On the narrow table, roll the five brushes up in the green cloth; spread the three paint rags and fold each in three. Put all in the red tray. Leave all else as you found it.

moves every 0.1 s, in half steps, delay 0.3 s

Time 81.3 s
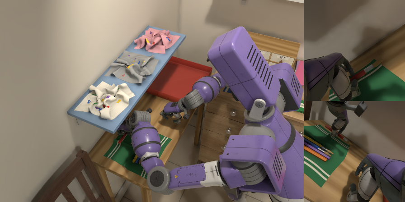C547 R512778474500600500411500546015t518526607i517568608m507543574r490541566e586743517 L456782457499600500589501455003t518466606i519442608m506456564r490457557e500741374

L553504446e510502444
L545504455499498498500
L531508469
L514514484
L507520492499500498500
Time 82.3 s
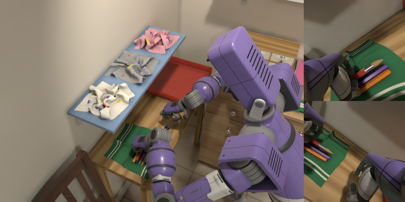C547 R512778474500600500411500546015t518526607i517568608m507543574r490541566e586743517 L477787436500600500591500457003t518466606i519442608m506456564r490457557e505746350

hold
hold
L500498500
L500496500
hold
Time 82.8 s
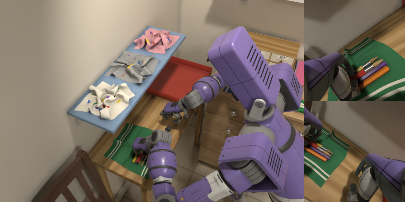C547 R512778474500600500411500546015t518526607i517568608m507543574r490541566e586743517 L477789435500600500591500457003t518466606i519442608m506456564r490457557e506747349

hold
hold
Lt500498499i500503499
Lt500500499i500501500
Lt500501500i500499500
Lt500502500i500498499
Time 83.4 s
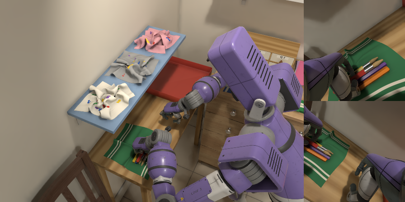C547 R512778474500600500411500546015t518526607i517568608m507543574r490541566e586743517 L477788435500600500591500457003t518466606i519442608m506456564r490457557e506747349

Lt500503500i500498499
Lt500503500i500497500
Lt500503500i500495500m500501503r500501502
Lt500501500i499496500m500500506r500501505
Lm500500506r500502506
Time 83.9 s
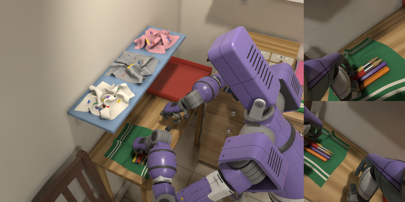C547 R512778474500600500411500546015t518526607i517568608m507543574r490541566e586743517 L477788435500600500591500457007t518469606i519440608m506456564r490457557e506747349

Lm500500506r500501505
Lr500501504
hold
Lm500500501
Lm500500501
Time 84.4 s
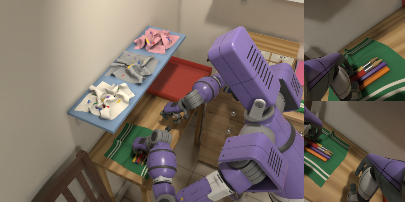C547 R512778474500600500411500546015t518526607i517568608m507543574r490541566e586743517 L477788435500600500591500457010t518471606i518435608m506456572r490460564e506747349

hold
L500496500
L500486500
L500480500
L498480501
L499482489
L503482470500502500500
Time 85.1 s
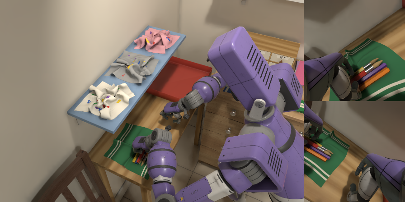C547 R512778474500600500411500546015t518526607i517568608m507543574r490541566e586743517 L477786435500600500590500457010t518471606i518435608m506457574r490460566e505747349

L504482451500504500500
L503482440e509470437
L504484433499502498500
L504486424499504498500
L505490439
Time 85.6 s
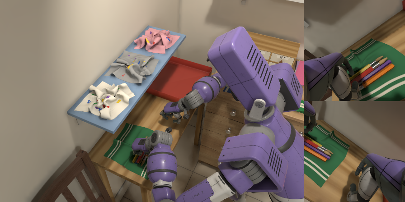C547 R512778474500600500411500546015t518526607i517568608m507543574r490541566e586743517 L478781428500600500590500456010t518471606i518435608m506457574r490460566e506744343

L503494471
hold
L498500501
hold
hold
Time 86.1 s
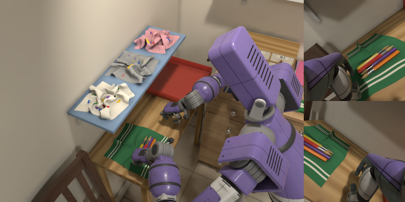C547 R512778474500600500411500546015t518526607i517568608m507543574r490541566e586743517 L479778414500600500589500454010t518471606i518435608m506457574r490460566e510736327

hold
Lt500502505i499496506m500500505r500500501
Lt500513514i498484515m499498520r500502513
Lt500525518i500470516m498478542r499489539
Lt500533511i503467507m498445543r497453553
Lt499527502i502481501m499448527r498436538
Lt497515498i504490498m500464507r499454514
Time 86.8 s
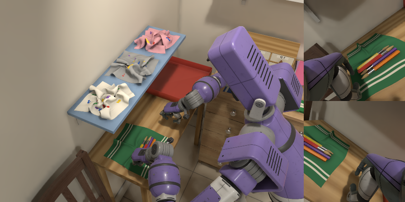C547 R512778474500600500411500546015t518526607i517568608m507543574r490541566e586743517 L478778414500600500589500454013t518473610i517432613m506457578r490460567e510736327

Lt497507499i503497500m500483500r500476499
Lr500490498
hold
hold
Lr500499500
